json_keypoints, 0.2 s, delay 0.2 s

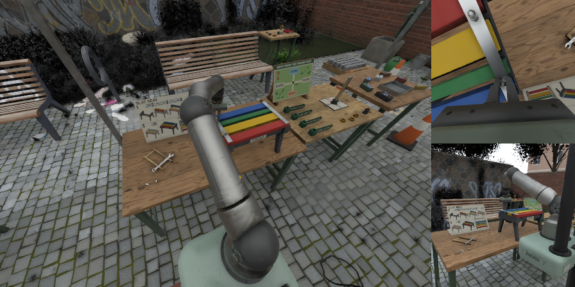R 675 -156 270, -1 0 -100, 27 96 0, 12. Camera 5 120 862, 62 -25 -75, -37 -93 0
{"arm": {"points": [675.7, -156.3, 390.3, 670.6, -171.7, 270.3, 679.2, -140.7, 270.3]}}

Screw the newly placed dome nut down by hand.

{"arm": {"points": [677.0, -155.4, 390.3, 668.4, -177.8, 270.4, 684.1, -133.4, 270.2]}}
